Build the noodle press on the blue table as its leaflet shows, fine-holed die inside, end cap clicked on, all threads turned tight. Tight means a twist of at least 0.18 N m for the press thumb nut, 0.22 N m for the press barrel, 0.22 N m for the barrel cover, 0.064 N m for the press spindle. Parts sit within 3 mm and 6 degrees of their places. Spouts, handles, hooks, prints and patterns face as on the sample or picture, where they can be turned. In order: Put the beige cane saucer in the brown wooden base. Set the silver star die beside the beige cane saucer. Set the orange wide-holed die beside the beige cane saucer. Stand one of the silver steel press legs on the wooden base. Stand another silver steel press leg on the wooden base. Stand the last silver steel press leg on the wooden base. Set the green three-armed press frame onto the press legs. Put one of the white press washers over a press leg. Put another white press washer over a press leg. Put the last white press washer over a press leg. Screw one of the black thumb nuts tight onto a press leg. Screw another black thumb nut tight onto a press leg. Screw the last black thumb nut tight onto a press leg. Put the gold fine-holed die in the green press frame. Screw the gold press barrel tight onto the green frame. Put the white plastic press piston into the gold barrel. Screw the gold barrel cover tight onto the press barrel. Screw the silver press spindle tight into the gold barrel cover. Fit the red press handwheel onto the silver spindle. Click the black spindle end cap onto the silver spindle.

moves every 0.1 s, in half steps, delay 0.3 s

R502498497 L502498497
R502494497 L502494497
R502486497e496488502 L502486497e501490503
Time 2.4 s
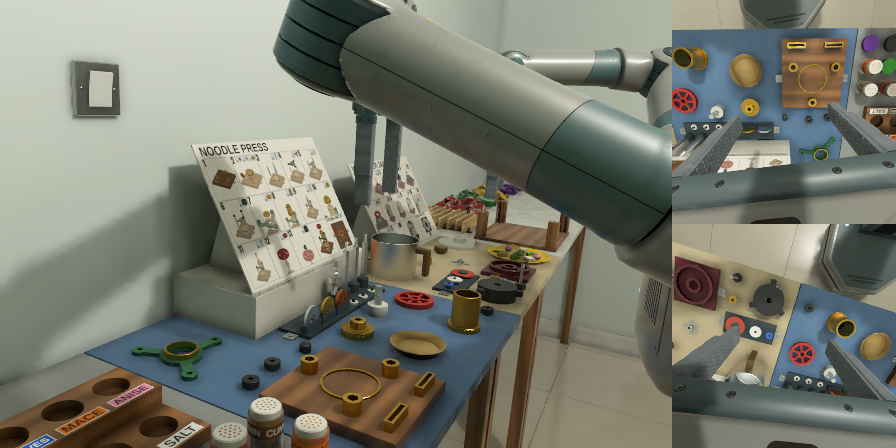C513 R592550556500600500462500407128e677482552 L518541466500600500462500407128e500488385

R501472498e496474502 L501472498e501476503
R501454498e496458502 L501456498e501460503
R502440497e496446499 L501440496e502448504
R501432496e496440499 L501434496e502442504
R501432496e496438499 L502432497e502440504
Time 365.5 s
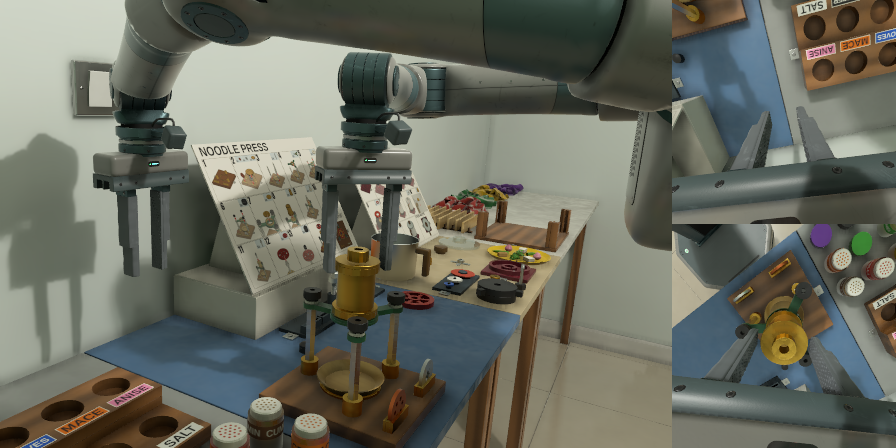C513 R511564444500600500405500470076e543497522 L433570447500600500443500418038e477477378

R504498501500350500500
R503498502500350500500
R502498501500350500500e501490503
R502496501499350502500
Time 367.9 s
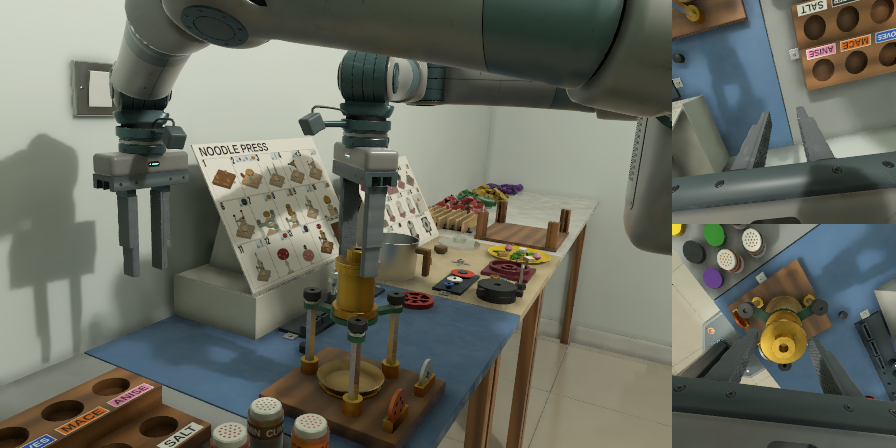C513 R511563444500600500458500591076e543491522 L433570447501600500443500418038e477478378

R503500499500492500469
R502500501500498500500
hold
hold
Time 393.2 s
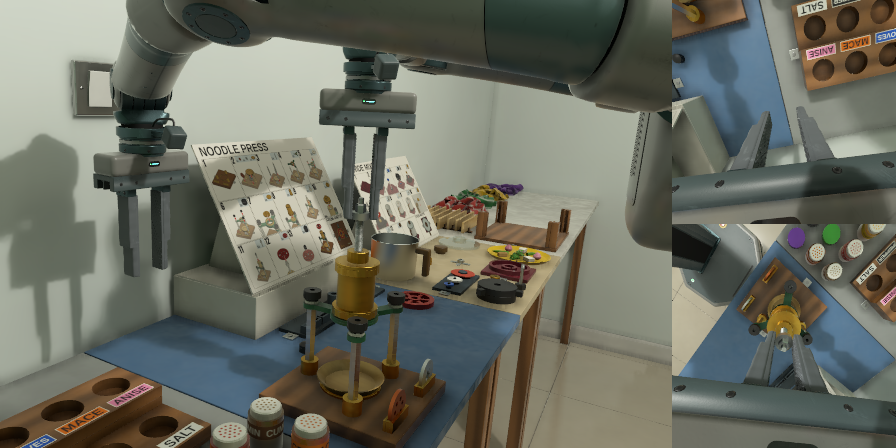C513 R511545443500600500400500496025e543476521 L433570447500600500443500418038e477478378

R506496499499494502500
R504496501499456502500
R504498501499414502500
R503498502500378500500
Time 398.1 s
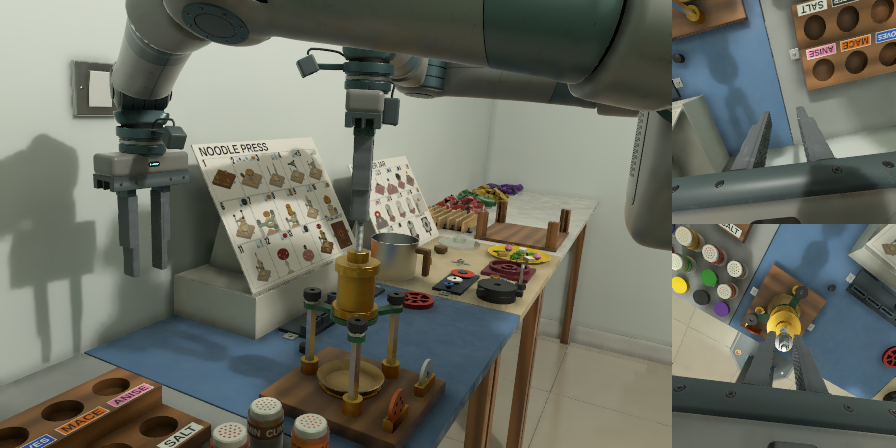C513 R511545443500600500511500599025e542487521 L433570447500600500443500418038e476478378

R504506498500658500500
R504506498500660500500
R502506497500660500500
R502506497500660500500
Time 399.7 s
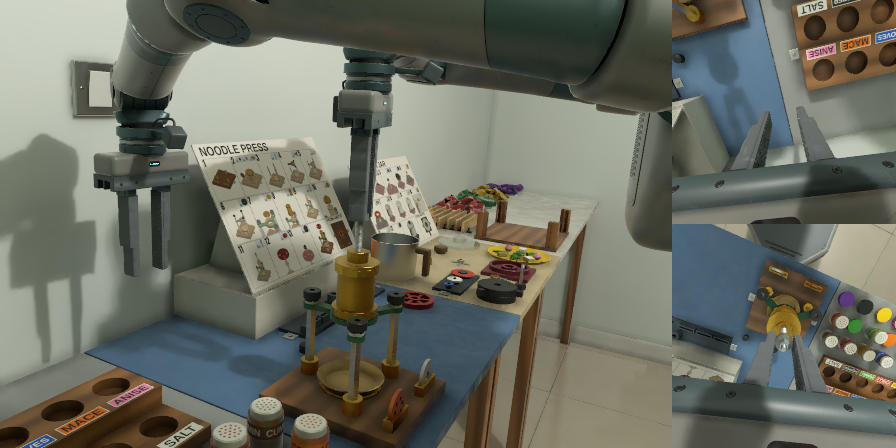C513 R511545443500600500470500405025e543481521 L433570447500600500443500418038e477478378

R502506501500612500500
R502506501500568500500
hold
hold
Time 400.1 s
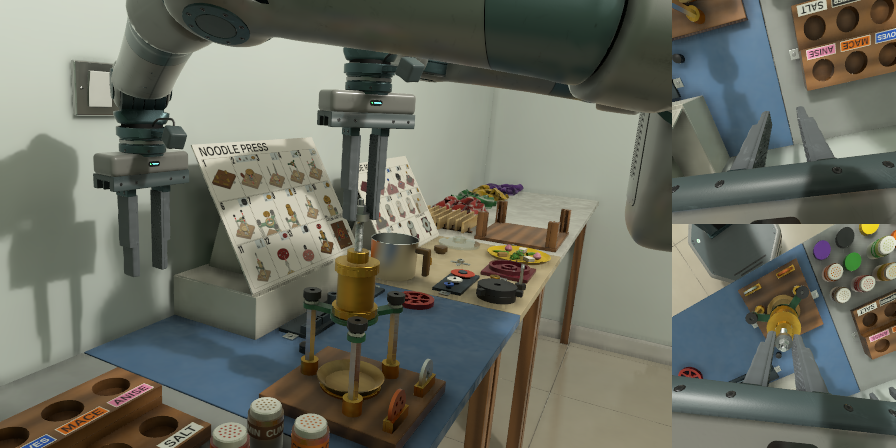C513 R511545443500600500409500458025e543479521 L433570447500600500443500418038e477478378

hold
hold
R502506501500500500511
Re500500500
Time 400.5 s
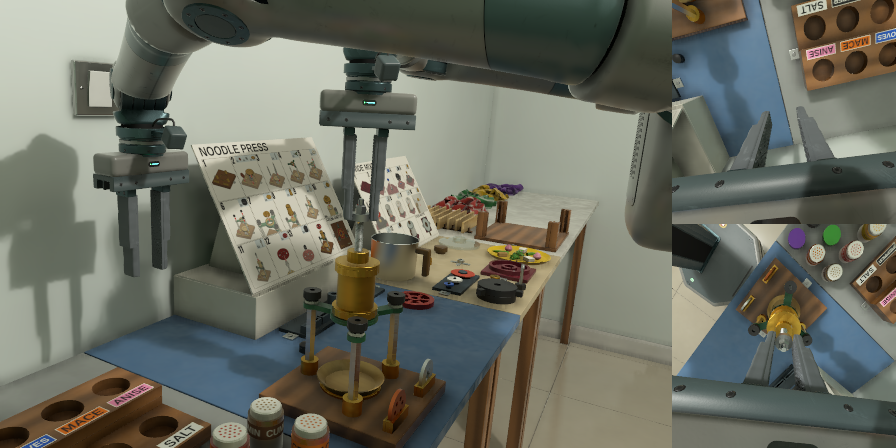C513 R511545443500600500400500495025e543479521 L433570447500600500443500418038e477478378

hold
hold
R504498501500494500500
R504498501500456500500
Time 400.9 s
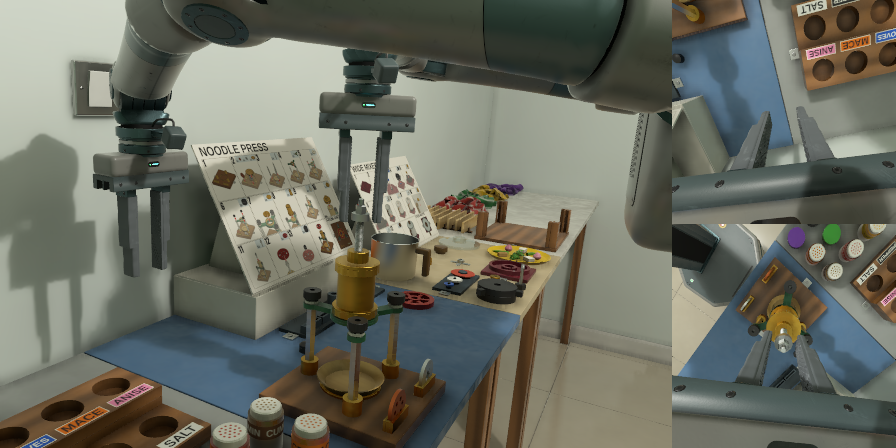C513 R511546443500600500400500496036e543479521 L432570447501600500443500418038e477478378

R503498502500414500500
R502498501500378500500
R502498501499360502500
R504498501500352500500
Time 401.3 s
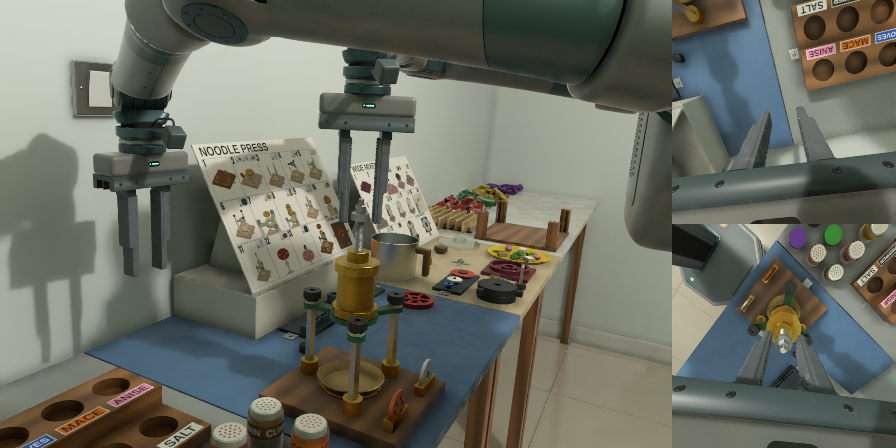C513 R511546443500600500400500491036e543479521 L433570447500600500443500418038e477478378

R504496501500350500500e498512499
R504496501500350500500
R502498501500350500500
R502498501500350500500
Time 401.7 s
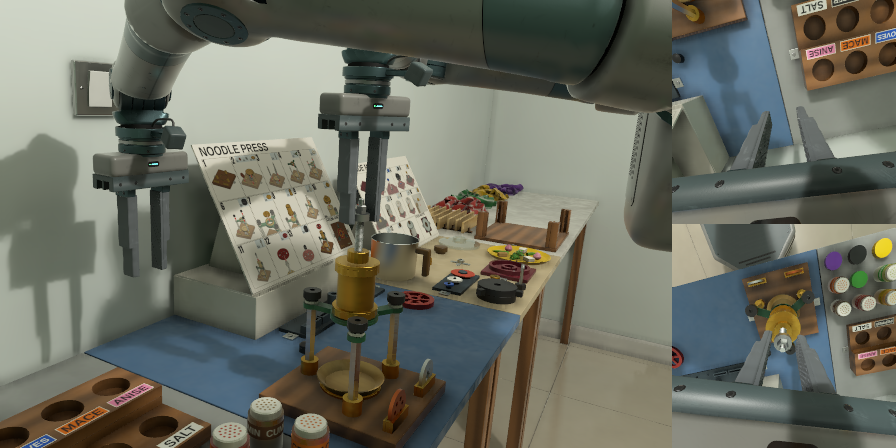C513 R510546443500600500421500438036e543481521 L432570447501600500443500418038e477478378

R502498501499350502500
R504498501499350502500
R504498501499350502500e500506500
R504498501500350500500
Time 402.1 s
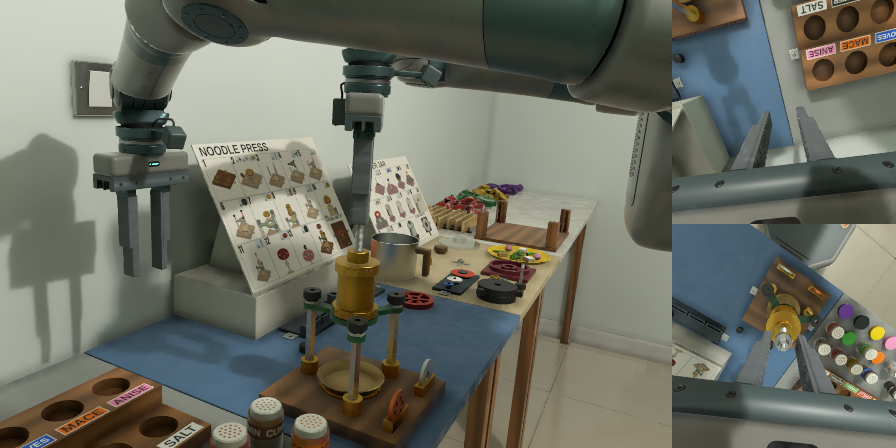C513 R511546443500600500499500400036e543483521 L433570447501600500443500418038e477478378

R503496502502350501500
R502496501500350500500
R502496501500350500500
R503498499500350500500
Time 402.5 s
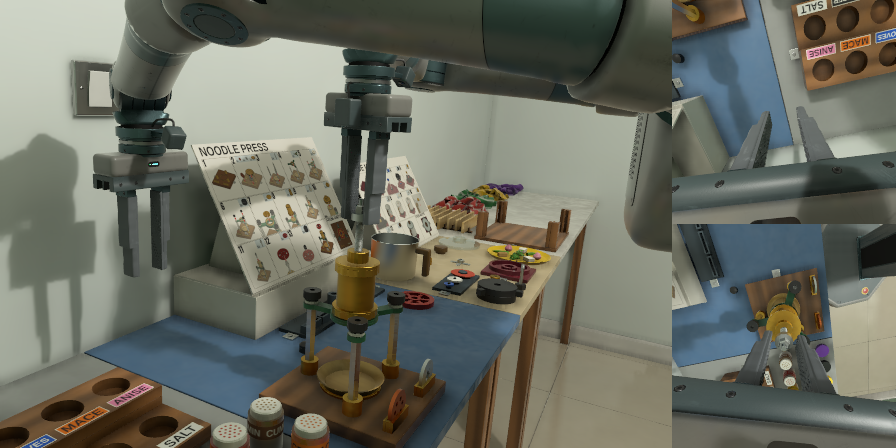C513 R511546443500600500571500429036e543484521 L433570447501600500443500418038e477478378

R504498501499350502500
R504498501499350502500
R504498501499350502500e500508500
R503498502500350500500
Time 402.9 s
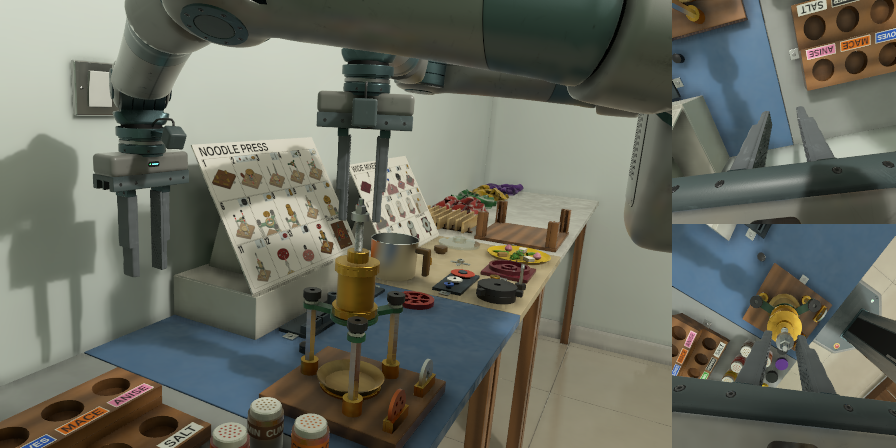C513 R510545443501600500600499501036e543486521 L433570447501600500443500418038e477478378

R502498501500350500500
R502498501500350500500
R503498499499350502500
R504496501499350502500e500504500
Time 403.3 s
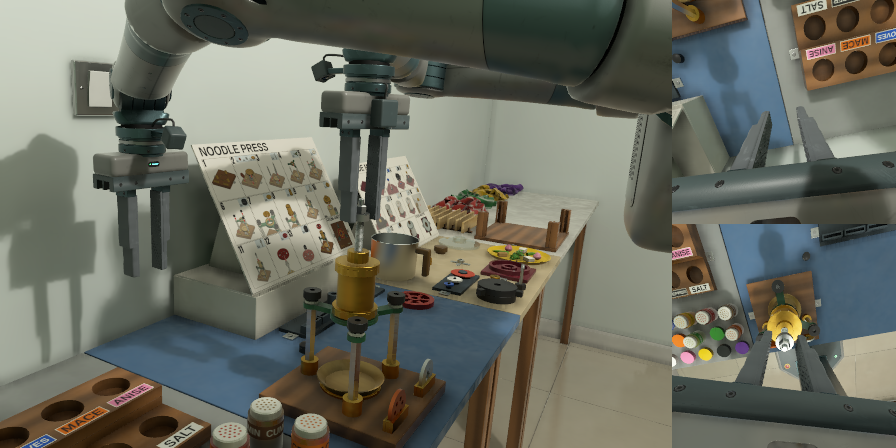C513 R511545443500600500569500572036e543487521 L433570447501600500443500418038e477478378

R504496501499350502500
R504496501500350500500
R503498499500358500500
R503498499500394500500
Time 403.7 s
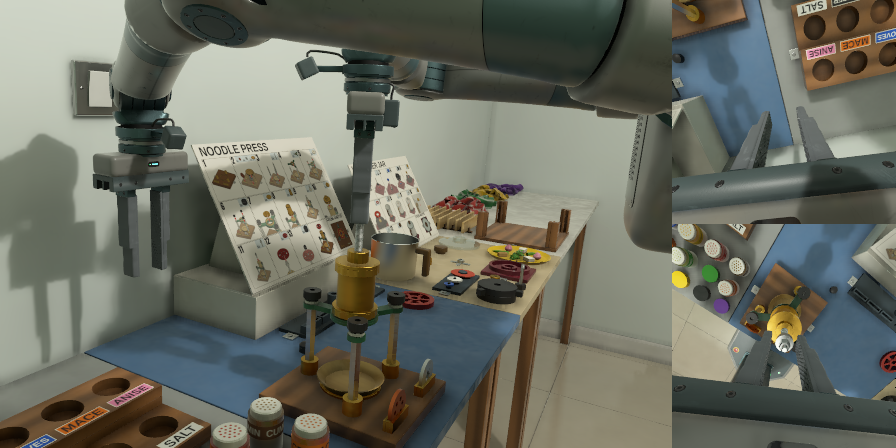C513 R511545443501600500506500600036e542488521 L432570447501600500443500418038e477478378

hold
hold
R503498502500490500464
hold
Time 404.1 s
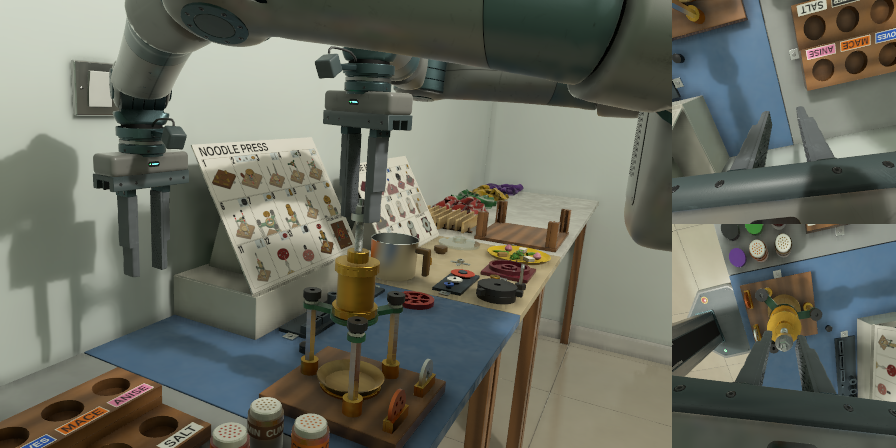C513 R511545443500600500430500571036e542489521 L433570447501600500443500418038e477478378

hold
hold
R503500502500504500500
R503502502500518500500
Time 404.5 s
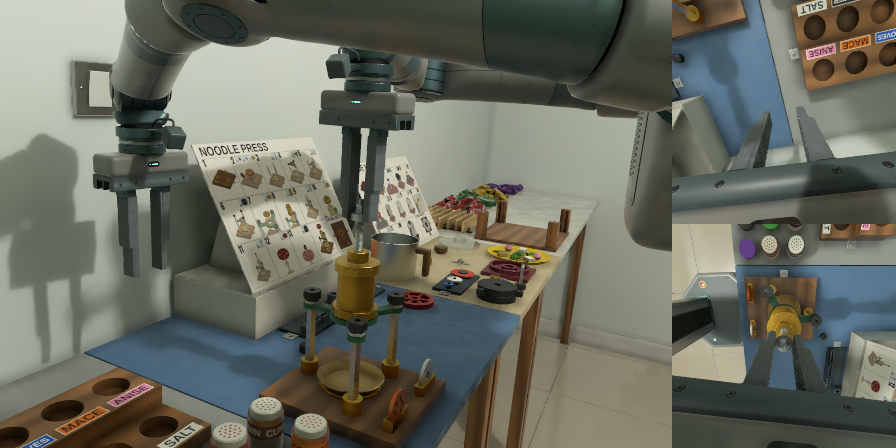C513 R511545443500600500422500562025e542489521 L433570447501600500443500418038e477478378

R503506502500538500500
R503506502500576500500
R504506501500612500500
R504506501500638500500e502496504
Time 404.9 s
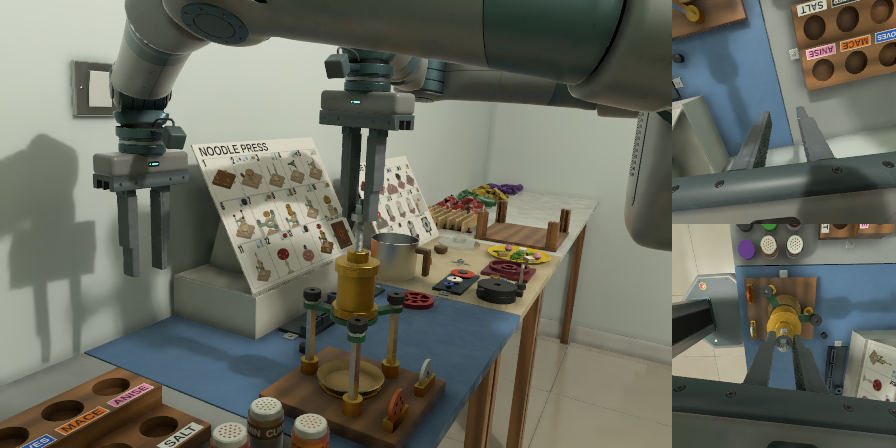C513 R511545443500600500424500565025e542489521 L433570447501600500443500418038e477478378

R504506501500650500500
R504506501500656500500
R504506501500658500500
R504506501500658500500
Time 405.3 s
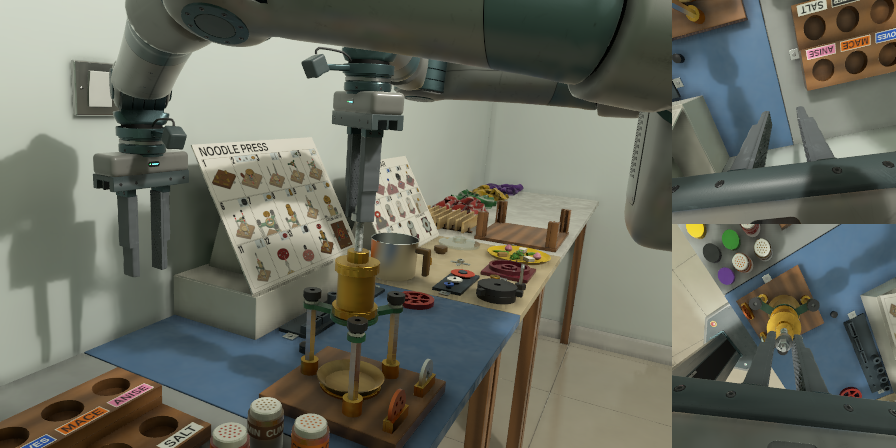C513 R510545443500600500470500595025e542489521 L433570447501600500443500418038e477478378

R503506499500658500500
R504506498500658500500
R504506498500658500500
R504506498500658500500e500498500 L503498499
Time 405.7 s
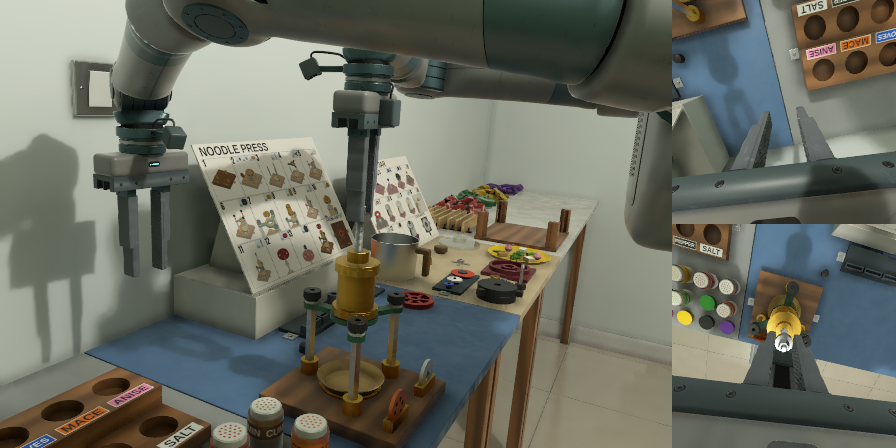C513 R510545444500600500541500591025e543487521 L433570447501600500443500418038e477478378

R504506498500658500500
R502506497500658500500
R502506497500658500500
R502506497500660500500e502494504
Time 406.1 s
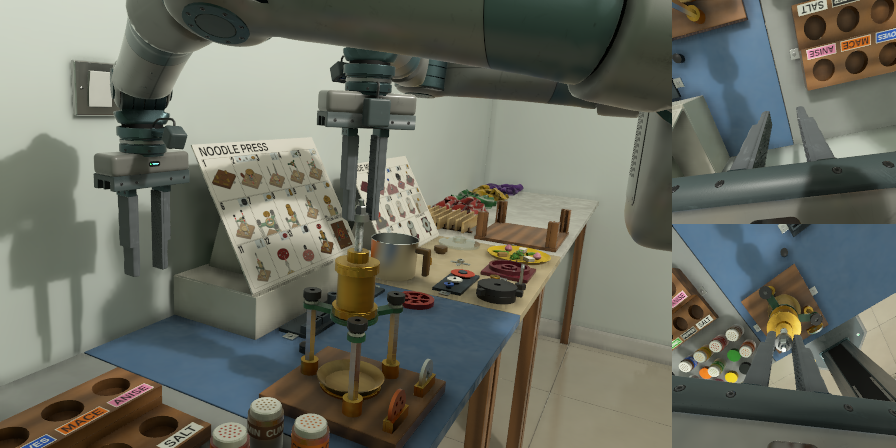C513 R511545444500600500598500522025e543487521 L433570447500600500443500418038e477478378

R501506498500660500500
R501506498500660500500
R501506498500658500500
R501506498500658500500
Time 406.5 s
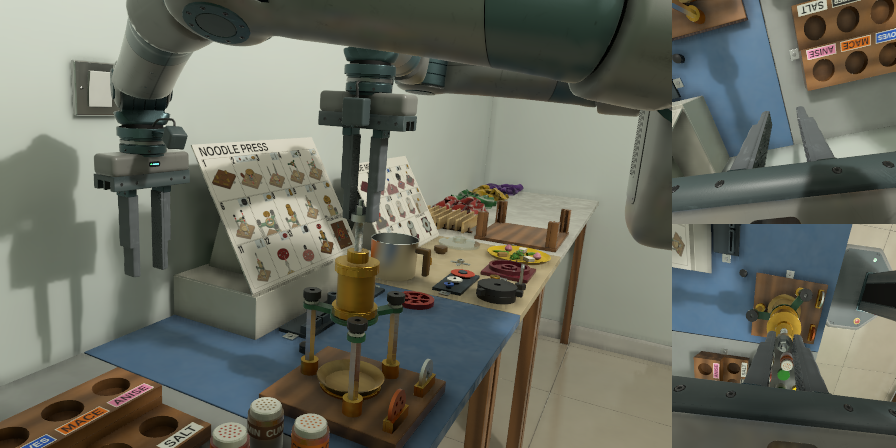C513 R511545444500600500582500442025e543486521 L433570447500600500443500418038e477478378

R501506498499658502500
R500506500499658502500e502494504
R500506500499658502500
R500506500499658502500
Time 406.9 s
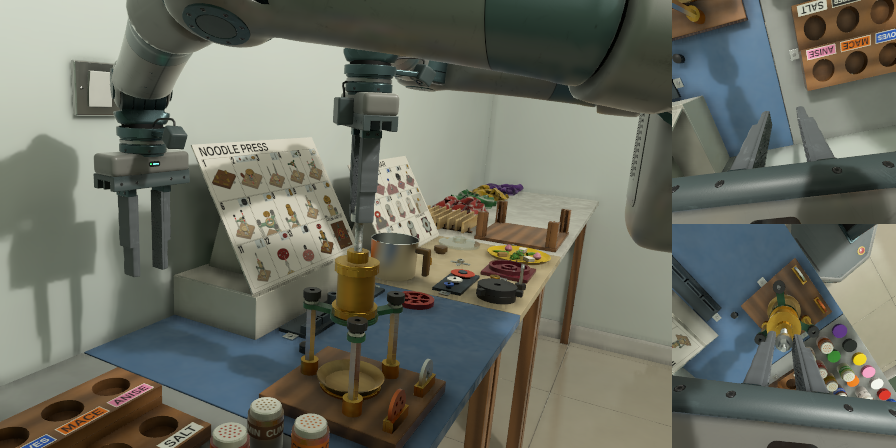C513 R511545443500600501512500401025e543484521 L433570447500600500443500418038e477478378

R500506500500660500500
R500506500500660500500
R500506500500652500500e502490501
R502506501499612502500
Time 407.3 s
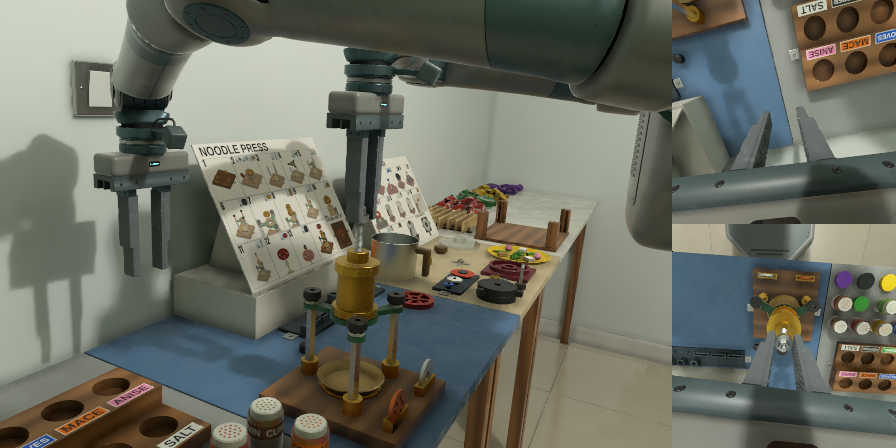C513 R511545443500600500435500424025e543482521 L433570447500600500443500418038e477478378

R502506501499568502500
hold
hold
hold
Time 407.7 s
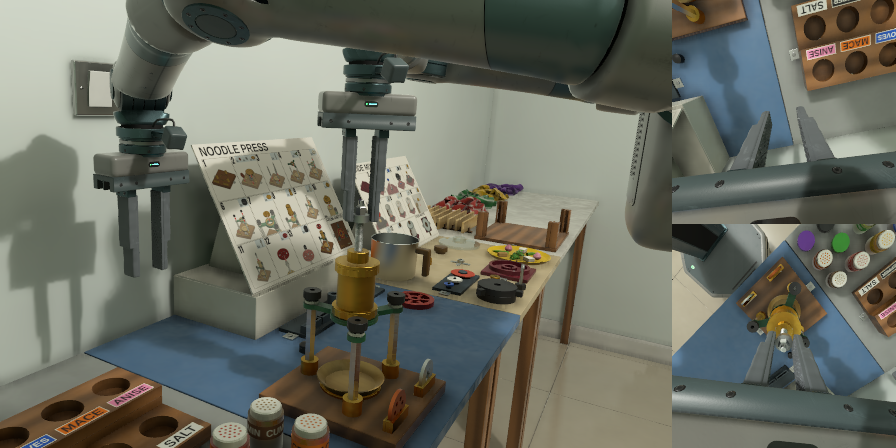C513 R511545443500600500401500487025e543480521 L433570447500600500443500418038e477478378

hold
R502506501500500500511
hold
hold
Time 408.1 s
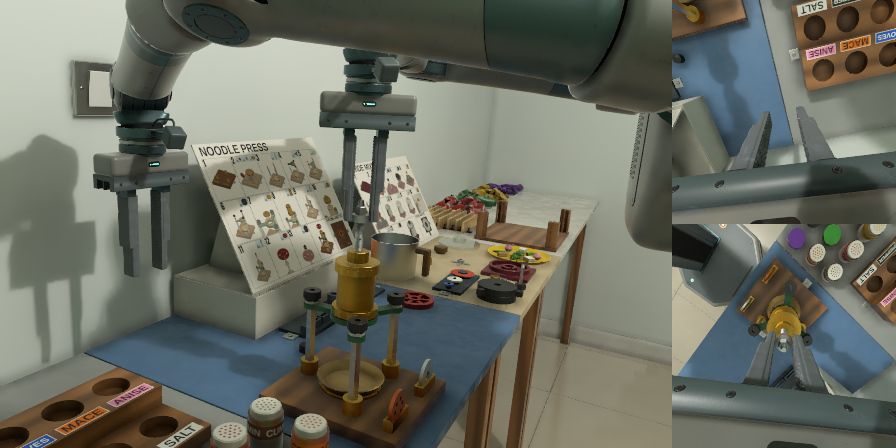C513 R511545443500600500400500495025e543480521 L433570447500600500443500418038e477478378

hold
R504496501500492500500
R504496501500456500500
R503498502500412500500
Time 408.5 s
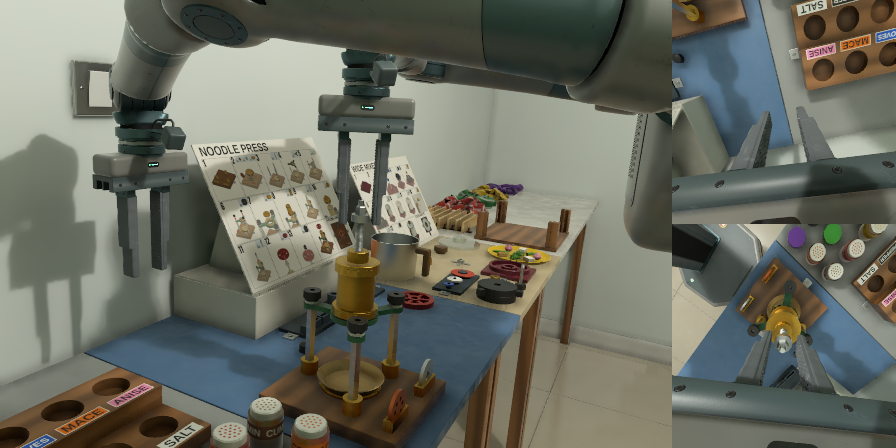C513 R510547443501600500400501495036e543480521 L432570447501600500443500418038e477478378

R502498501499378502500
R502498501499360502500
R502498501499354502500
R504498501500350500500
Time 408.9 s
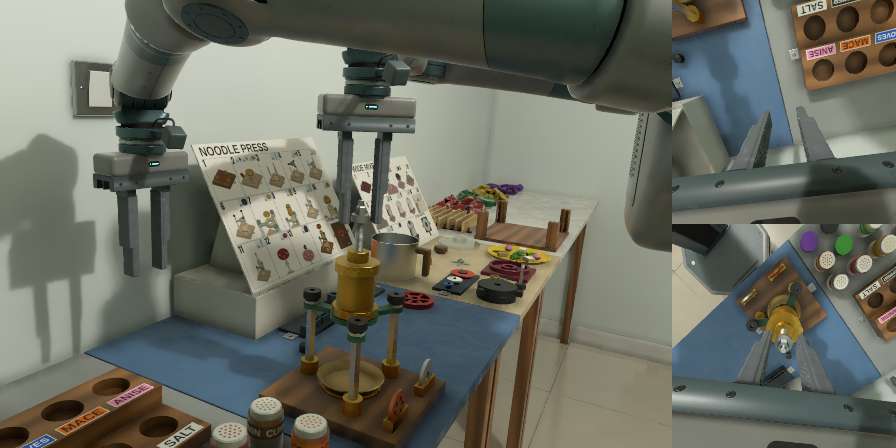C513 R511546443501600500402501478036e543481521 L433570447500600500443500418038e477478378

R504498501500350500500e498512499
R504498501502350501500
R502498501500350500500
R502498501500350500500
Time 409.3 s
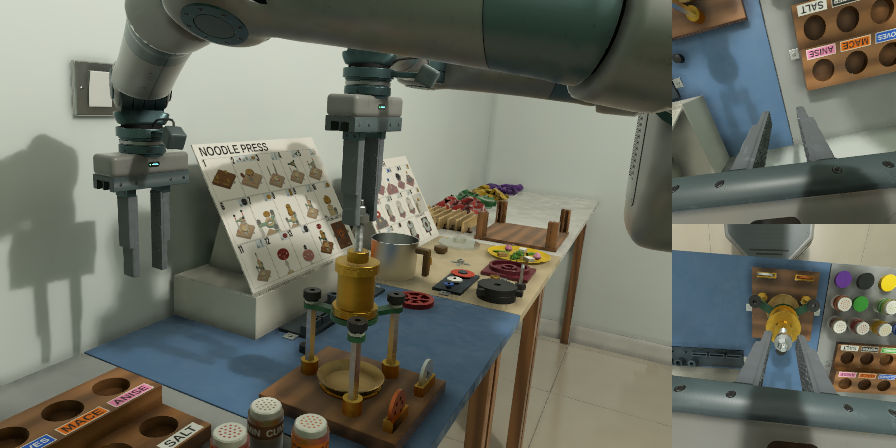C513 R511546443500600500443500418036e543483522 L433570447501600500443500418038e477478378

R502498501500350500500
R504498501499350502500
R504498501499350502500e500508500
R504496501500350500500
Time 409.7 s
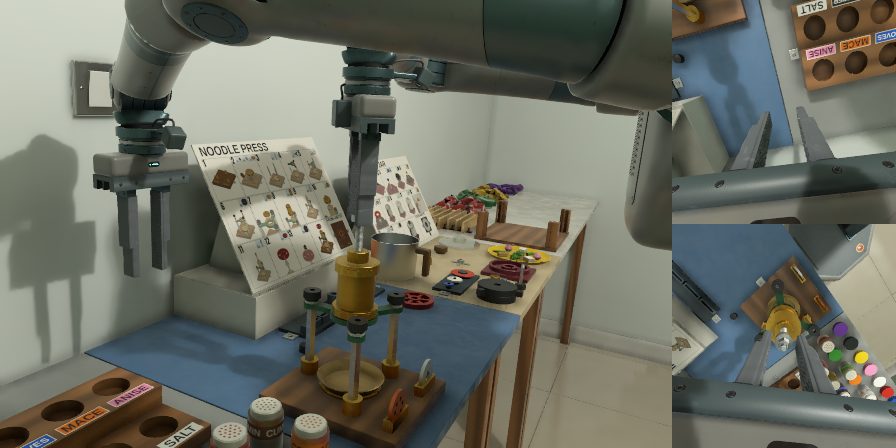C513 R511546443500600500520500402036e543485521 L433570447501600500443500418038e476477378

R503496502502350501500
R502496501500350500500
R503498499499350502500
R503498499499350502500
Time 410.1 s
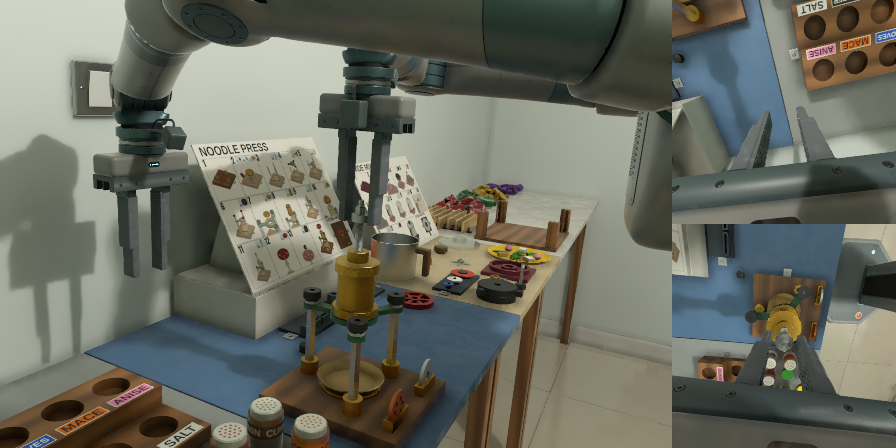C513 R511546443500600500589500454036e543486521 L433570447501600500443500418038e476478378

R504498501499350502500
R503498502500350500500e500506500
R503498502500350500500
R502498501500350500500
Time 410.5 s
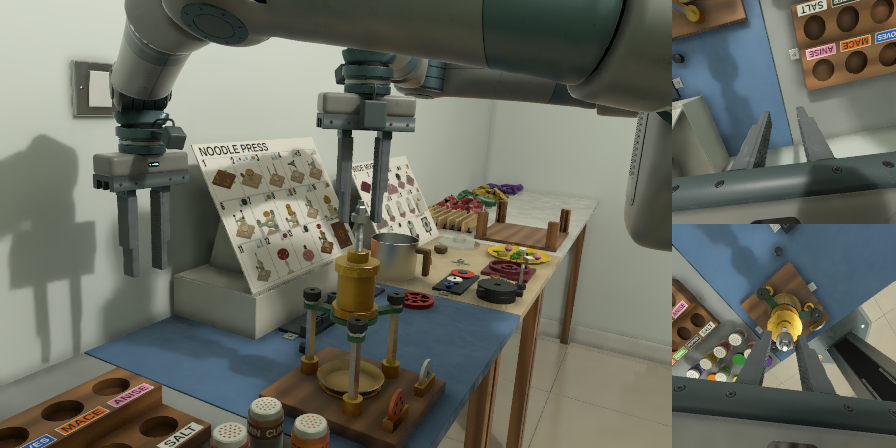C513 R511546443500600500595500531036e543487521 L433570447501600500443500418038e477478378

R503496499499350502500
R503496499499350502500
R504496501499350502500e500506500
R504498501500350500500
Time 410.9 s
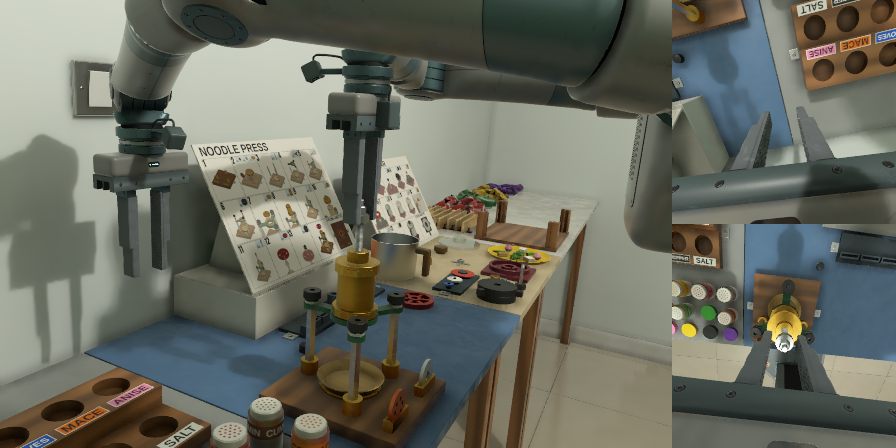C513 R511546443501600500544500590036e542488521 L433570447501600500443500418038e477478378

R504498501500350500500
R503498499500358500500
R502498501499394502500
hold
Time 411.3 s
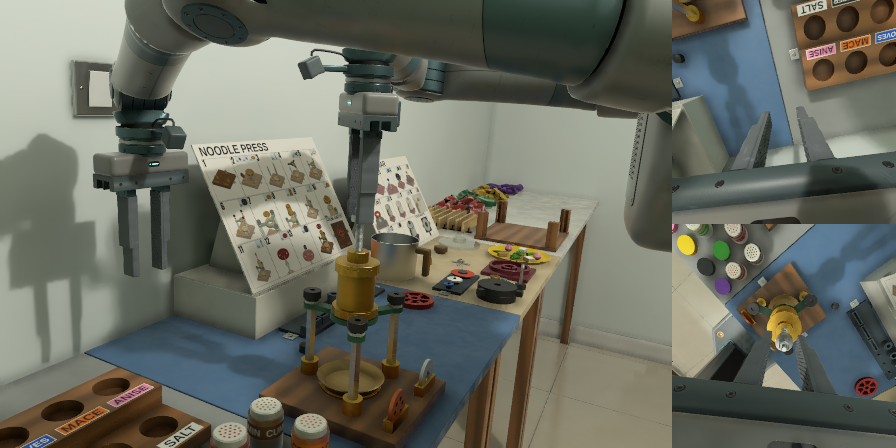C513 R511545443500600500467500594036e542489521 L433570447501600500443500418038e477478378

hold
R504498501500492500464
hold
hold
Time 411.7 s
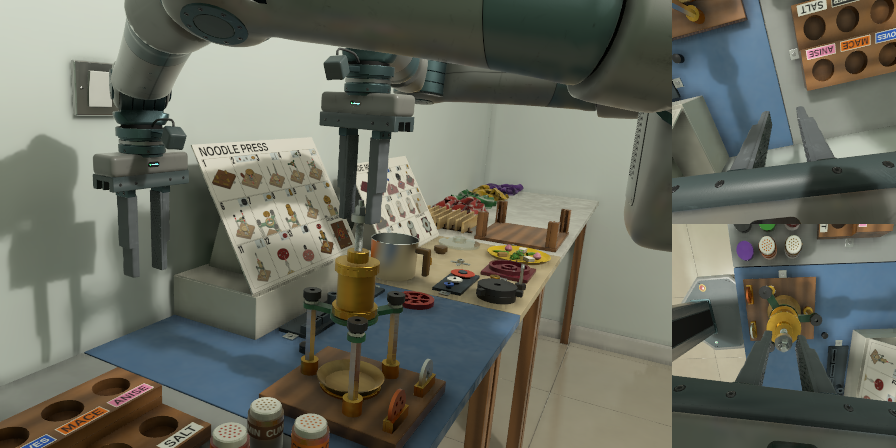C513 R510546443500600500423500563036e542490521 L433570447501600500443500418038e477478378

hold
R503498502500502500500
R503502502500516500500
R503504502500538500500
R503506502500576500500e501500503
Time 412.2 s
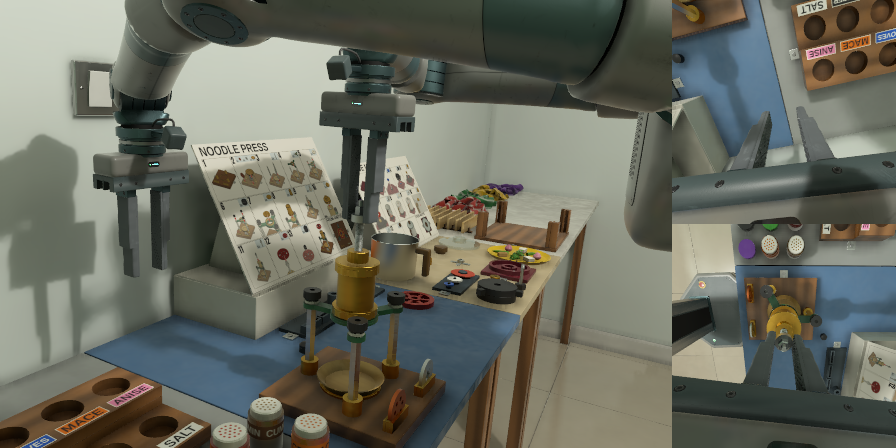C513 R511546443500600500421500562025e542490521 L433570447501600500443500418038e477478378

R504506501500612500500
R504506501500638500500
R504506501500650500500
R503506499500656500500
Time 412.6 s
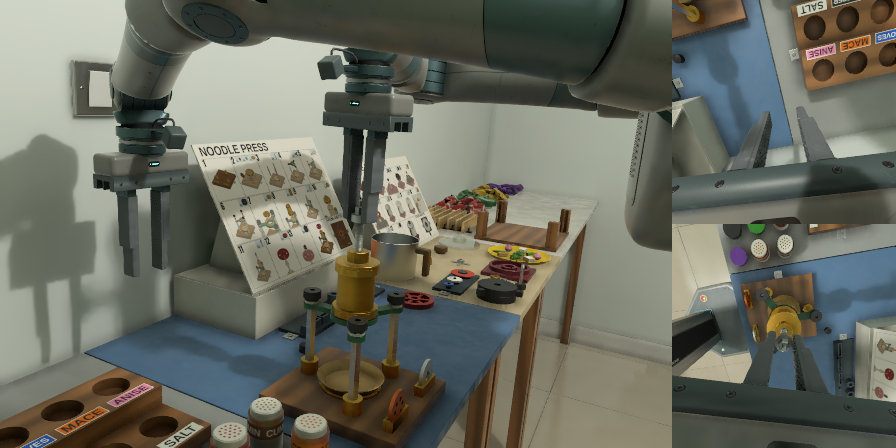C513 R511546443500600500437500578025e542490521 L433570447500600500443500418038e477478378

R503506499498658499500e502498504
R503506499498658499500
R503506499498658499500
R504506498500658500500
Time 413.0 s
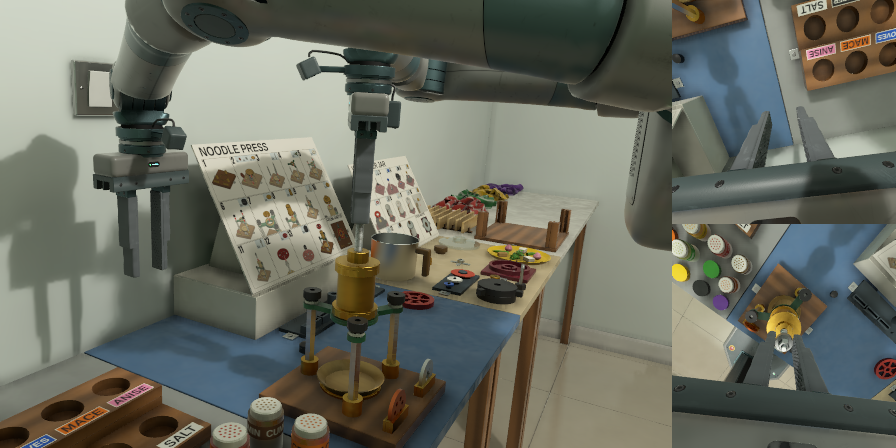C513 R511546443500600500510500599025e542489521 L433570447501600500443500418038e477478378

R504506498500658500500
R504506498500658500500
R504506498498658499500e502498504
R502506497500658500500
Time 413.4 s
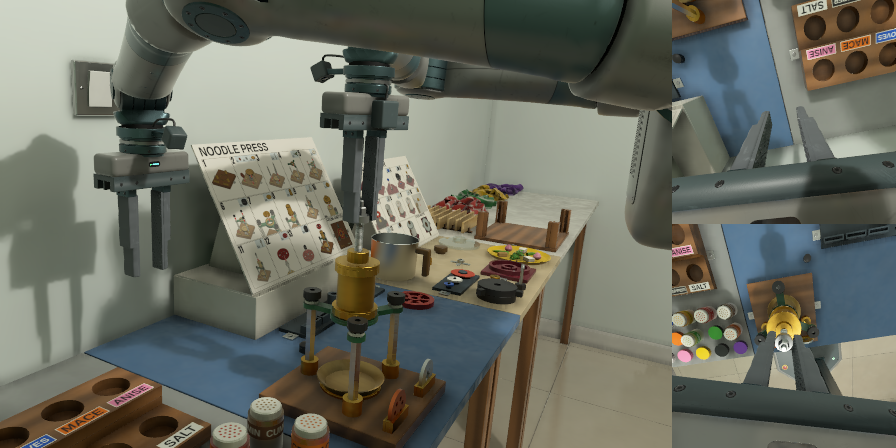C513 R511546444500600500580500559025e542488521 L433570447500600500443500418038e476478378

R502506497500658500500
R501506498500658500500
R501506498499660502500
R501506498499660502500
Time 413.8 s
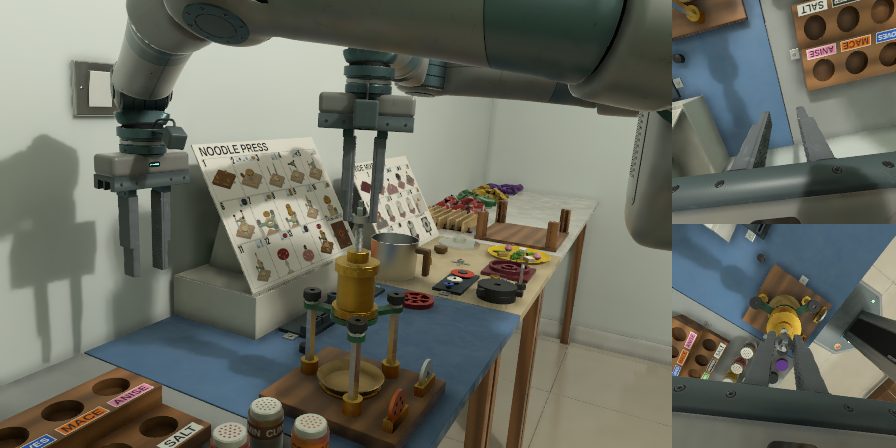C513 R511546444500600501598500481025e543487521 L433570447500600500443500418038e477478378

R501506498499660502500
R501506498499658502500e502496504
R501506498499658502500
R500506500500658500500
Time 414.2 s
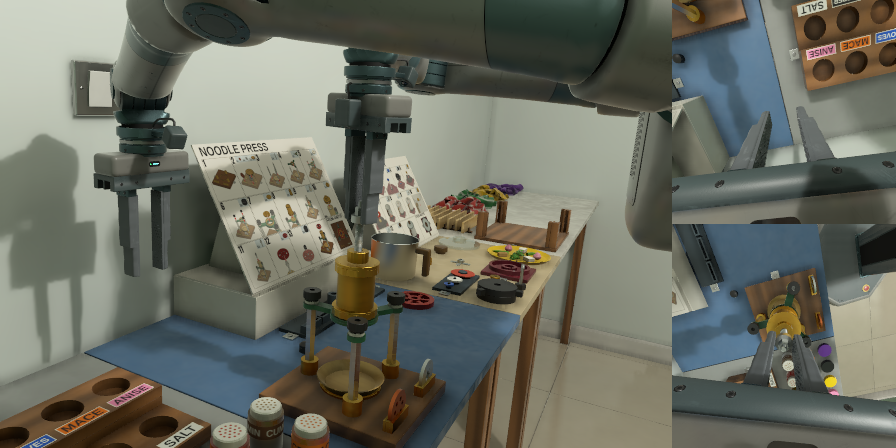C513 R511546444500600501560500420025e543486521 L433570447500600500443500418038e477478378

R500506500500658500500
R500506500500658500500
R500506500500658500500
R500506500500660500500e502492504
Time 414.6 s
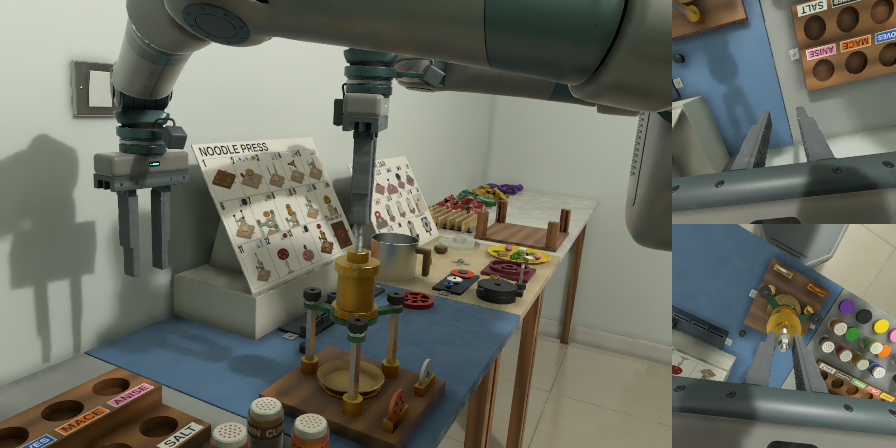C513 R511546443500600500471500404025e543484521 L433570447500600500443500418038e477478378

R500506500500652500500
R502504501500614500500
hold
R503502499499532502500
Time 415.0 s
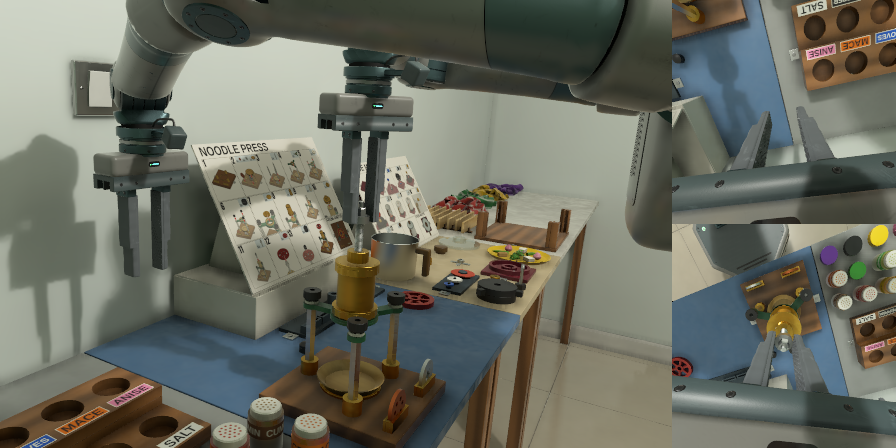C513 R511546443500600500410500456026e543483521 L433570447501600500443500418038e477478378

hold
hold
R502502501500504500500
R502502501500502500513
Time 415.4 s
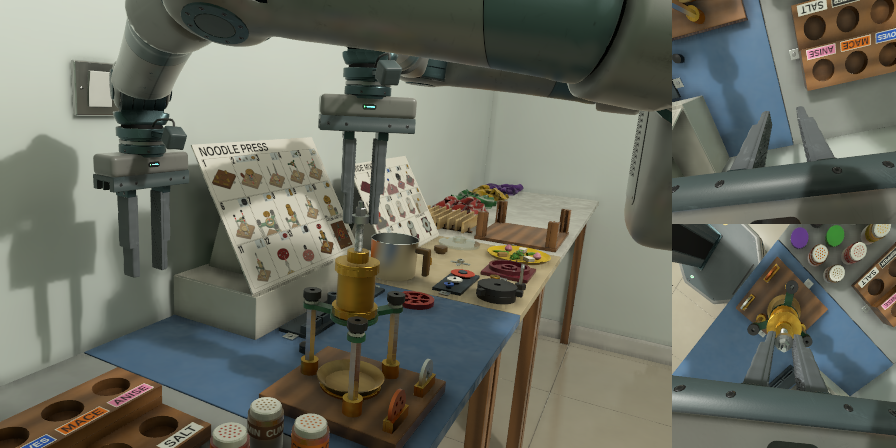C513 R511546443500600500400500493025e543482521 L433570447501600500443500418038e476478378

hold
hold
hold
hold
